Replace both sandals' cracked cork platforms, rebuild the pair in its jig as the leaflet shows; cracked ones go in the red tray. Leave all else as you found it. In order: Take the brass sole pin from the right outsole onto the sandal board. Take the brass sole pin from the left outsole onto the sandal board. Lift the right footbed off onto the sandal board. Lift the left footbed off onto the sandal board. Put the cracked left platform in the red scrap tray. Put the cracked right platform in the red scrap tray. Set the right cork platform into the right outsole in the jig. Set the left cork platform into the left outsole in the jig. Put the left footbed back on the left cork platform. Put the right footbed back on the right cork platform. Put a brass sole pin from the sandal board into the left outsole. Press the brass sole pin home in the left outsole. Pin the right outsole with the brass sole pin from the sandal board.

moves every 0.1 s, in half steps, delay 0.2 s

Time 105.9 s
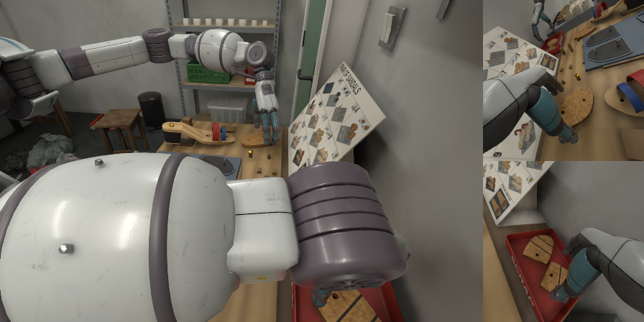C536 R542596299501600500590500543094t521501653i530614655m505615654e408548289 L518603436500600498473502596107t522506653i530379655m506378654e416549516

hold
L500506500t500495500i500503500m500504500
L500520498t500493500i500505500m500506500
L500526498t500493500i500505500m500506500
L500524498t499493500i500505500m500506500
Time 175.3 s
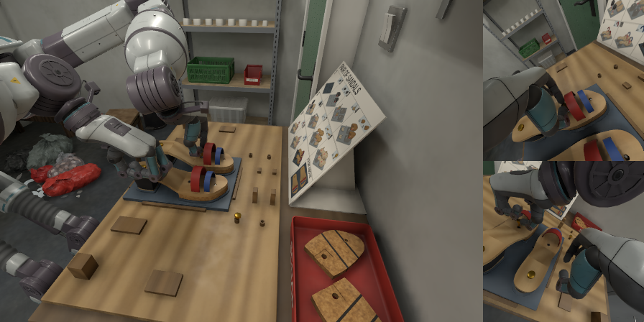C536 R444591356500600501599500484009t524537634i526579636m509554593e373522253 L469597397508600499486501401000t524457633i527429635m509445584e427514473

L502506500
L500506500
L500500500
Lt500497499i500503499
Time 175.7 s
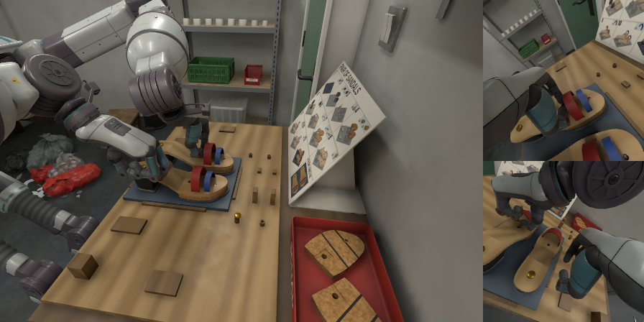C536 R444591356500600501599500484009t524537634i526579636m509554593e373522253 L469598397507600500485501401000t524458633i527429635m509445584e428514473

hold
Lm500500499
hold
hold
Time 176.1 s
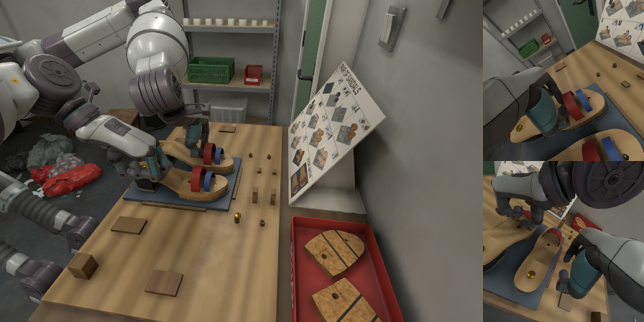C536 R444591356500600501599500484009t524537634i526579636m509554593e373522253 L469598397507600500485501401000t524457633i527429635m509445584e428515473

L500496500i500502499
L500492500m500500501
L500492500
hold
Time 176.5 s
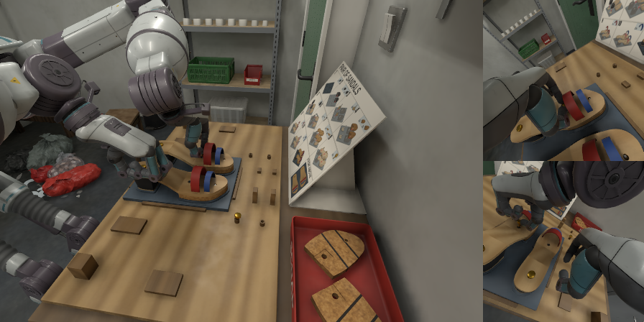C536 R444591356500600501599500484009t524537634i526579636m509554593e373522253 L469598397507600500485501401000t524457633i527429635m509445583e428514473

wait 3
L500504498
L498506498500500498500
L498506498
L498506500500500498500
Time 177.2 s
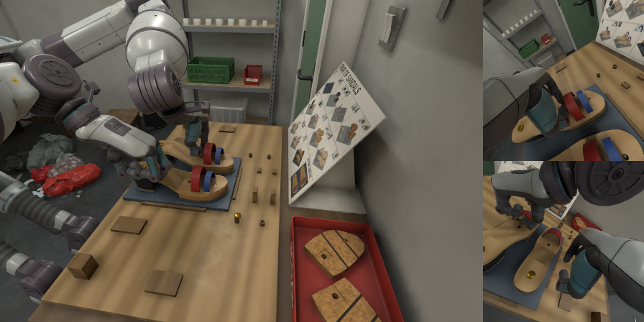C536 R444591356500600501599500484009t524537634i526579636m509554593e373522253 L469597397507600500485501401000t524457633i527428635m509445584e428514473

L500506500
L500508500
L500508500
L500508500
